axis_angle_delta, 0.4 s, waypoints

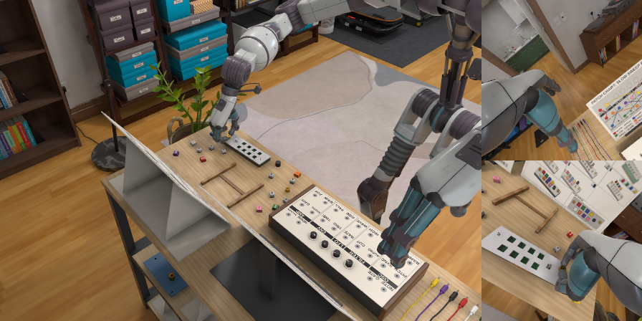R 630 -364 23, -19 -3 -98, 96 21 -20, 2, tips 24 41 133, 27 72 136, 9 55 82. L 771 488 483, 0 0 -100, -100 0 0, 119, tips 22 14 152, 30 -130 154, 6 -130 154. Base. Camera 1186 668 936, -38 -65 -66, -86 52 -1

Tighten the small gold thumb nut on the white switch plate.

right position: -0.4 0.1 0.0; rotation: -0.01 -0.01 -1.00 42.4; gripper: 0.0; thumb: 0.1 0.6 -0.2; index: 0.1 -0.7 -0.4; middle: 0.0 0.1 -0.3
left position: -0.1 0.0 0.0
base: 0.0 0.0 0.0
